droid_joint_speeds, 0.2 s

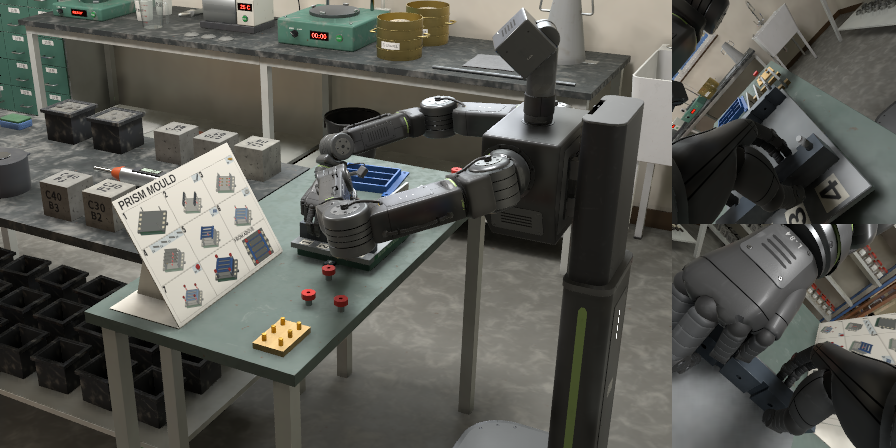R joints 85 11 -94 70 107 -52 -39, 544 93 872, 4 -1 -100, -1 100 -1, 34, tips 13 16 104, 20 62 105, 5 63 105, -8 33 55, -18 33 50. L joints 75 50 -84 112 97 -54 -35, 445 89 869, 4 -1 -100, -1 100 -1, 34, tips 13 -16 104, 20 -62 105, 6 -63 106, -9 -34 55, -18 -33 50. Torso joints 655. Base. Camera -494 1892 1815, 44 -80 -41, -88 -48 -1

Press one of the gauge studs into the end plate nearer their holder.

[0.00, 0.00, 0.00, 0.00, 0.00, 0.00, 0.00, 0.57, -0.005, 0.002, 0.001, 0.000, 0.000, 0.000, 0.000, 0.000, 0.000, 0.000, 0.000, 0.000, 0.000, 0.000, 0.000, -0.01, 0.03, 0.00, 0.02, 0.01, 0.00, -0.02, 0.58, 0.000, 0.000, 0.000, 0.000, 0.000, 0.000, 0.000, 0.000, 0.000, 0.000, 0.000, 0.000, 0.000, 0.000, 0.000, 0.000, 0.000, 0.000, 0.00]
